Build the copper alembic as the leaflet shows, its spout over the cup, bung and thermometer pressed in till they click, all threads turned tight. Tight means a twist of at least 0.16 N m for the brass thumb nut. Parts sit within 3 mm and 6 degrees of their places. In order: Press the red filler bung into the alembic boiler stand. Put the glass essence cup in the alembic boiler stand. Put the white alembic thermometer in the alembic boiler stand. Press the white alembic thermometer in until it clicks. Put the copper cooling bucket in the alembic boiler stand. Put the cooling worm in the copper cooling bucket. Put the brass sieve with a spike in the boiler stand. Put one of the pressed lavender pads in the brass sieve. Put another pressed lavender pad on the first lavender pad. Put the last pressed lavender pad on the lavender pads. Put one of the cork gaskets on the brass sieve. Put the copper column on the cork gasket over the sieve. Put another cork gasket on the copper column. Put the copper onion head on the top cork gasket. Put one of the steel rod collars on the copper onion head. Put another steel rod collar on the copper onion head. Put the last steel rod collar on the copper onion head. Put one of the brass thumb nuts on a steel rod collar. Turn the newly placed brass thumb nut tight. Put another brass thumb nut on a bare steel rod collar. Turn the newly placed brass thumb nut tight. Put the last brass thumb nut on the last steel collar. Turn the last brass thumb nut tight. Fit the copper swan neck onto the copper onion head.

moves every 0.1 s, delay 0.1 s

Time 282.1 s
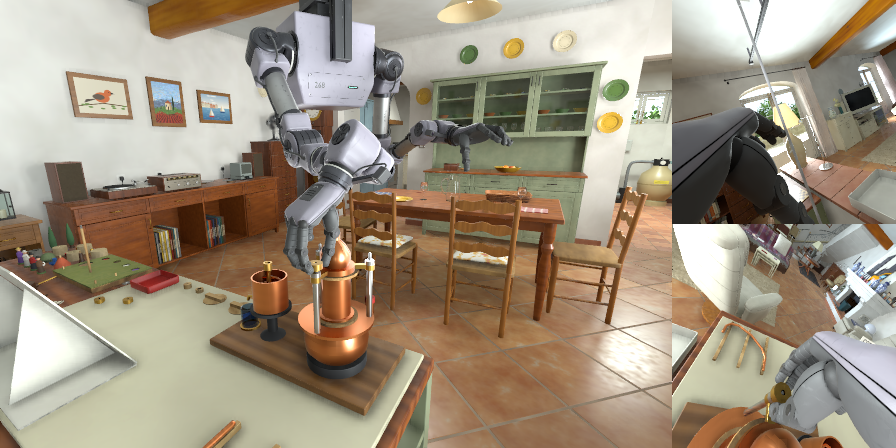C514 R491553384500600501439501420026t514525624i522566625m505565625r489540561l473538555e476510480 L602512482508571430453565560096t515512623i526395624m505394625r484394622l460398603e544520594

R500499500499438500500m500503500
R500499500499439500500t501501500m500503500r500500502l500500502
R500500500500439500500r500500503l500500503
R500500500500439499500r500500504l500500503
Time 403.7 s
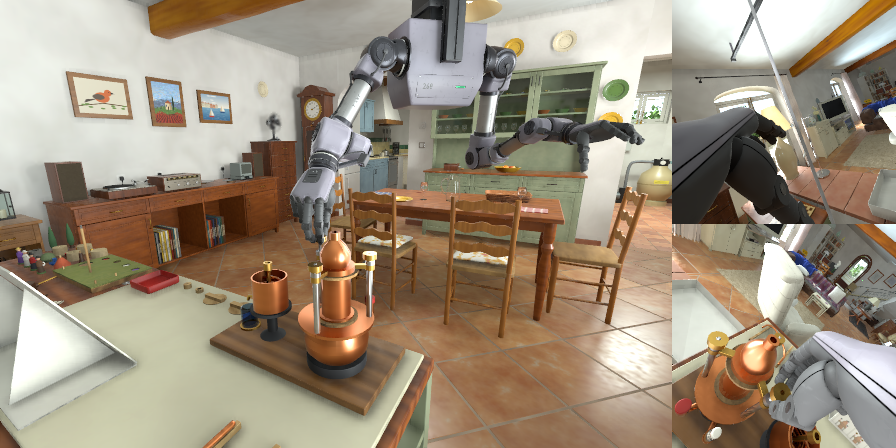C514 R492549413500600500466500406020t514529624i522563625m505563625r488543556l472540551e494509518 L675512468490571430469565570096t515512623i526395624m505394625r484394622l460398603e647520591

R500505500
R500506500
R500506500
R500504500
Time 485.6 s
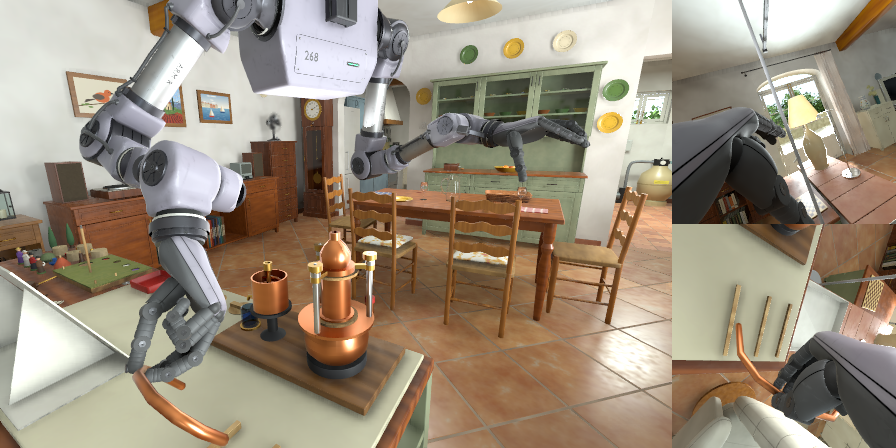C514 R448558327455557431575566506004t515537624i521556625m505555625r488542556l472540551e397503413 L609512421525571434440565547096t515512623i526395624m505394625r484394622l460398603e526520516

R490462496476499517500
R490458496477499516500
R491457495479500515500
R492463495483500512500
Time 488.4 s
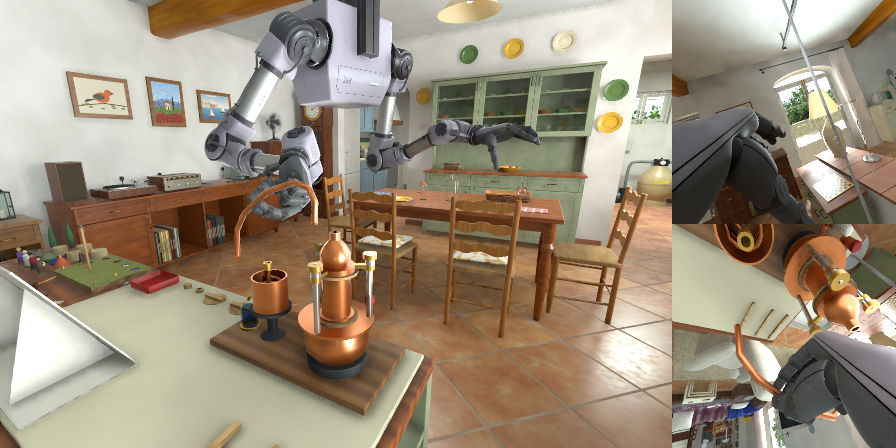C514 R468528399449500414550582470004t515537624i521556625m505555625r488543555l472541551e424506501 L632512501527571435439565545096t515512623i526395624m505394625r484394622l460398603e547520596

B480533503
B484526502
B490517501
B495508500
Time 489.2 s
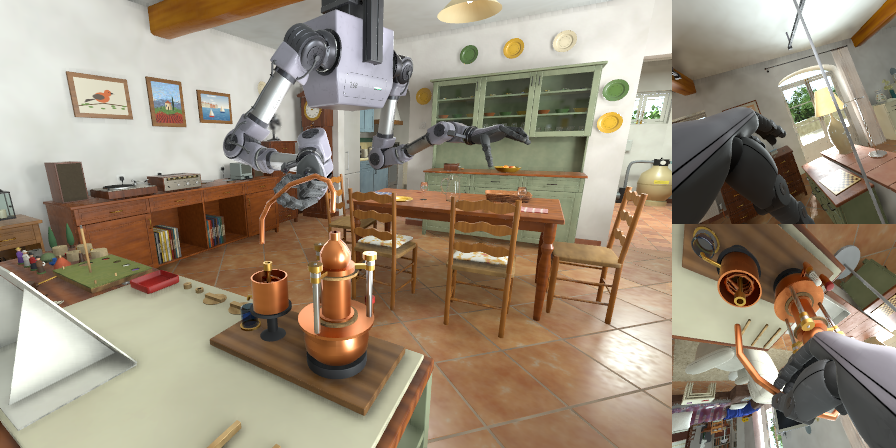C514 R472528415449500414550582471004t515537624i521556625m505555625r488543555l472541551e427506513 L636512518527571435438565544096t515512623i526395624m505394625r484394622l460398603e550520610

hold
hold
R500506504
R500513507501501500500
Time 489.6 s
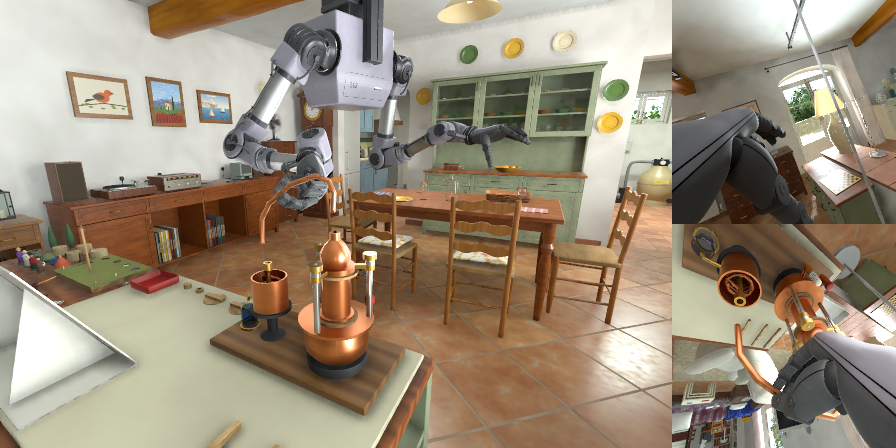C514 R473528415449500414550581471004t515537624i521555625m505555625r488543555l472541551e427506514 L636512518527571435438565544096t515512623i526395624m505394625r484394622l460398603e550520610

R500516506
R500514502
R499509500
hold
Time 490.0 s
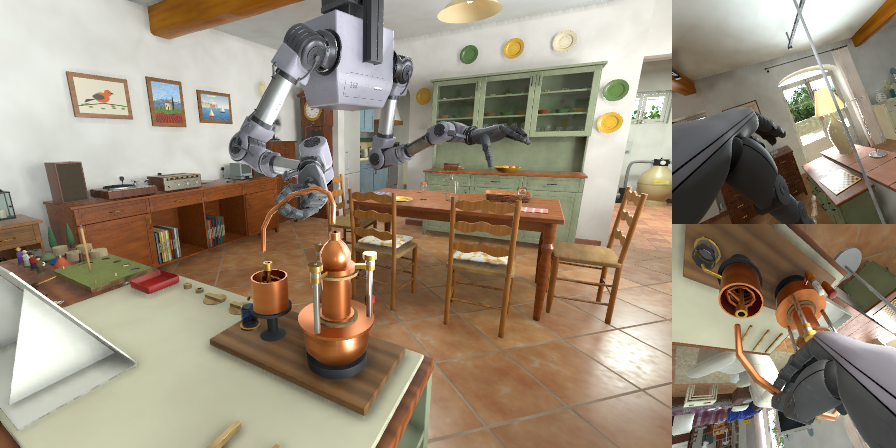C514 R472534417449500414550582471004t515537624i521555625m505555625r488543555l472541551e430507518 L636512518527571435438565544096t515512623i526395624m505394625r484394622l460398603e550520610

hold
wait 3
R500499499
hold
hold
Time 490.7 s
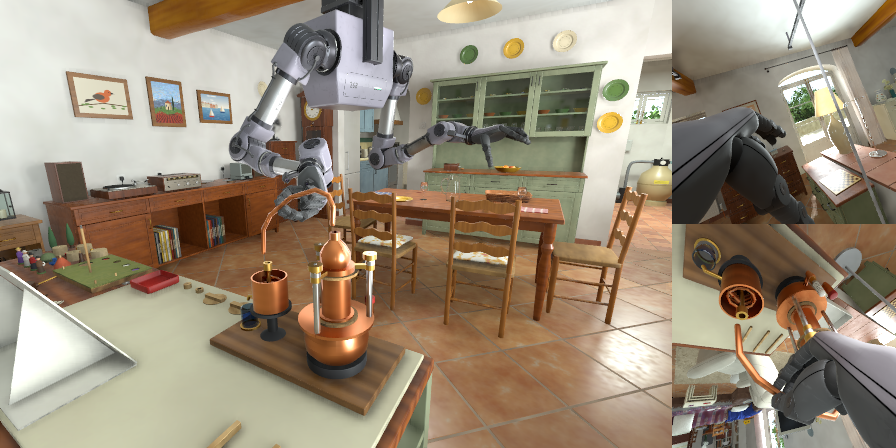C514 R472534417449501414550582471004t515537624i521555625m505555625r488543555l472541551e430507518 L636512518527571435438565544096t515512623i526395624m505394625r484394622l460398603e550520610

hold
R500504500499499497500
R501508500499499494500
R500507501499499495500
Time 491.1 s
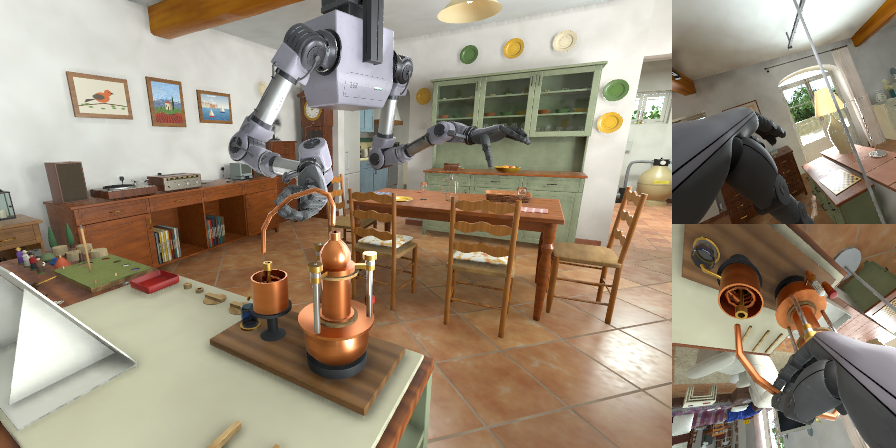C514 R472535417449501414552580471004t515537624i521555625m505555625r488543555l472541551e429506518 L637512518527571435438565544096t515512623i526395624m505394625r484394622l460398603e550520610

hold
hold
hold
hold
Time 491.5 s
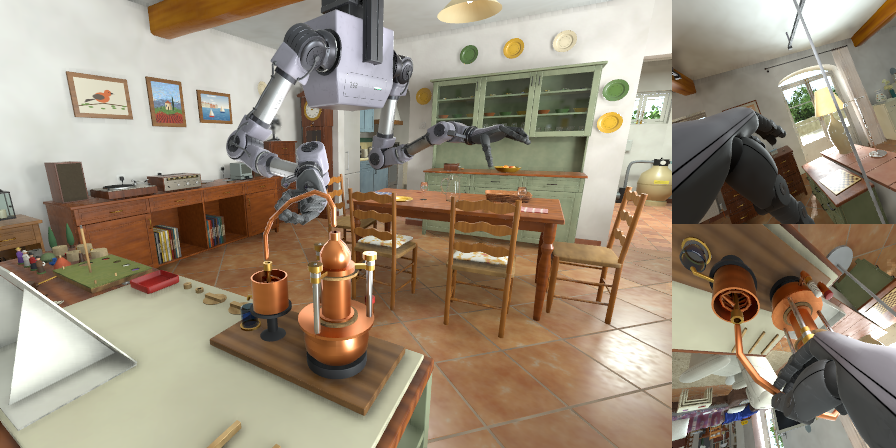C514 R472537417450502414555578470004t515537624i521555625m505555625r488543555l472541551e428506518 L636512518527571435438565544096t515512623i526395624m505394625r484394622l460398603e550520610

R500502500500500499500
R500504500
R500505500m500484491
R500504500
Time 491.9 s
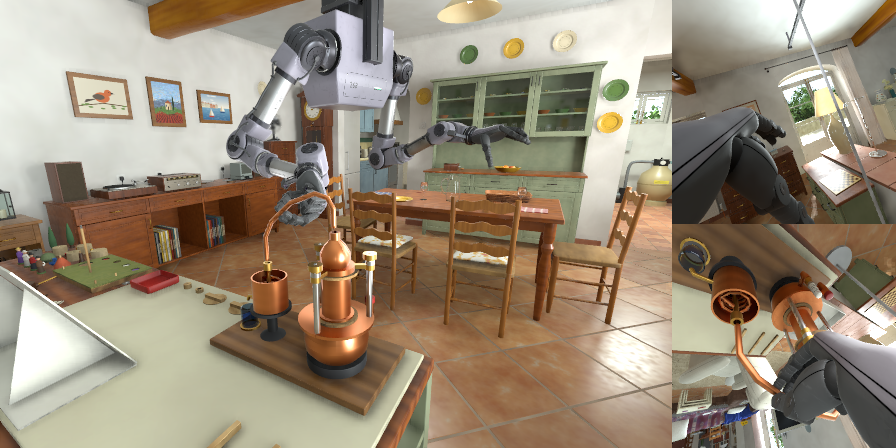C514 R472538417450503414555578470004t515537624i521555625m505555625r488543555l472541551e428506518 L636512518527571435438565544096t515512623i526395624m505394625r484394622l460398603e550520610

R500503500
R500503500
R500503500
R500502500
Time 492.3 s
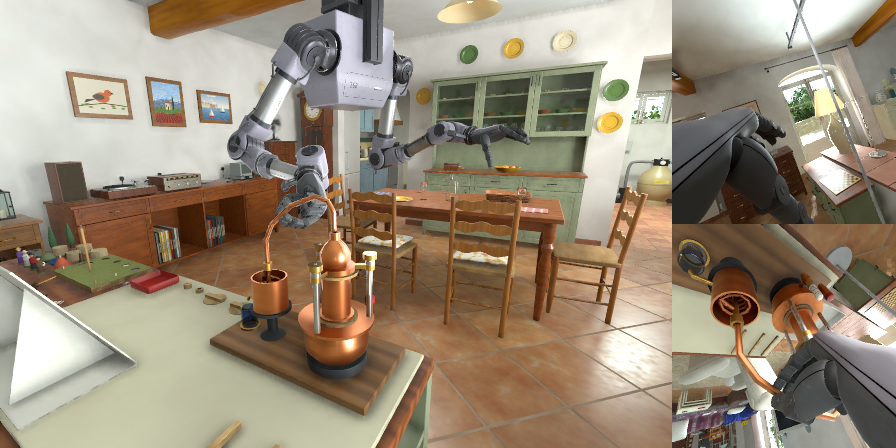C514 R472539417450503414555578470004t515536624i521555625m505555625r488543555l472541551e429506519 L636512518527571435438565544096t515512623i526395624m505394625r484394622l460398603e550520610

R500503500
R500504500
R500504500
R500505500
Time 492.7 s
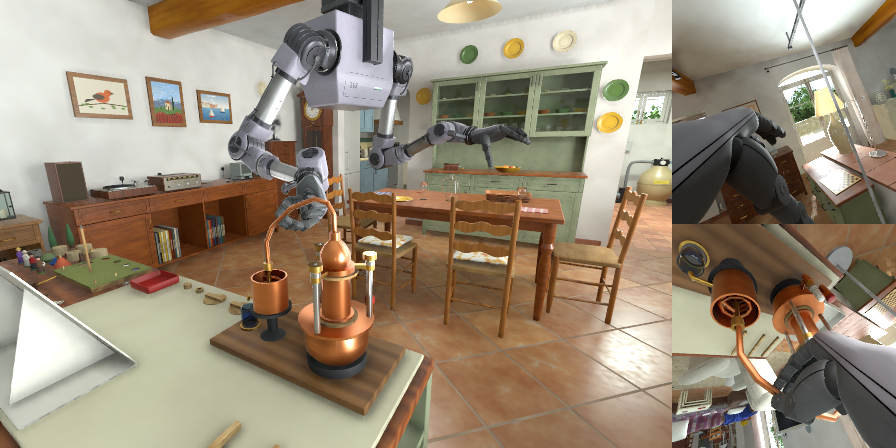C514 R472541417450503414555578470004t515536624i521555625m505555625r488543555l472541551e429507519 L637512518527571435438565544096t515512623i526395624m505394625r484394622l460398603e550520610

R500505500
R500505500
R500503500
hold
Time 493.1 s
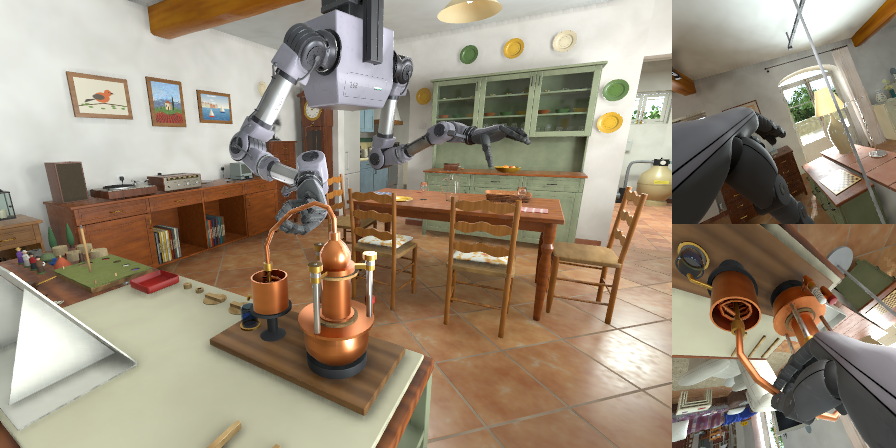C514 R473543417450503414555578470004t515536624i521555625m505555625r488543555l472541551e430507519 L636512518527571435438565544096t515512623i526395624m505394625r484394622l460398603e550520610

hold
Rt503521492i499488495m500488494
Rt501507498i500496499m500496498
Rt500499500i500501500m500501500
hold
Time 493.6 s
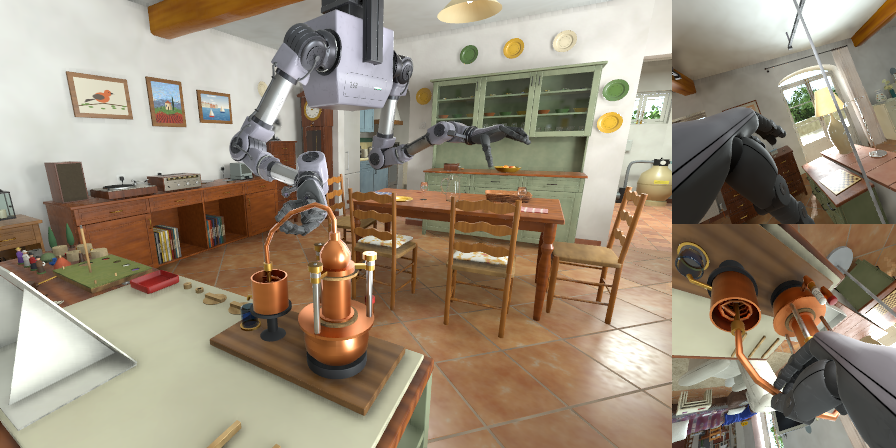C514 R473543417450503414555578470006t515535624i521556626m505556626r488543555l472541551e430507519 L636512518527571435438565544096t515512623i526395624m505394625r484394622l460398603e550520610

Ri500501500
Rt500499500m500500499
Rt500497500i500502500m500502500
Rt500493499i501507499m500508499r500499503l500499502
Rt500493500i501509500m500510500r500497506l501498505
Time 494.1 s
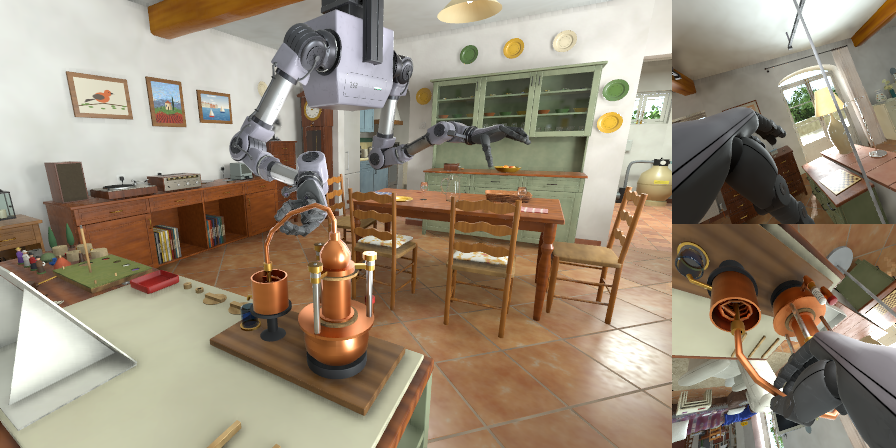C514 R473543417450503414555578470011t515532624i521558626m505558625r488543556l472540551e430507519 L636512518527571435438565544096t515512623i526395624m505394625r484394622l460398603e550520610

Rt500496500m500507500r500498507l501498506
Rr500498506l500498505
Rr500500504l500499503
R501500501r500500503l500500502
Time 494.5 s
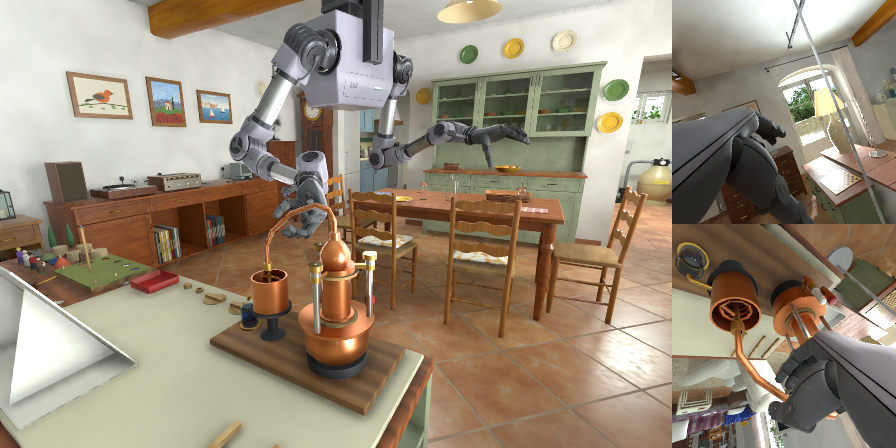C514 R473543417450503414555578470024t515527624i522567626m505567625r489540563l473538558e430507519 L636512518527571435438565544096t515512623i526395624m505394625r484394622l460398603e550520610

R505500508r500500502
R509499517t500499500i500501500m500501500l500500501
R511496527
R509492532t500498500i500501500m500502500
